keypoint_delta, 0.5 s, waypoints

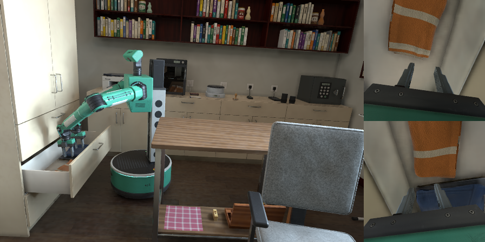R -780 749 1802, 12 99 0, -99 12 2, 44. L -785 747 1625, 11 99 0, 99 -11 -1, 44. Base. Camera 909, 2 26 97, 100 -6 0

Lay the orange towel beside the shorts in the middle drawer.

R499372500500499500500499500 L500372501501500499501500499 B500500500
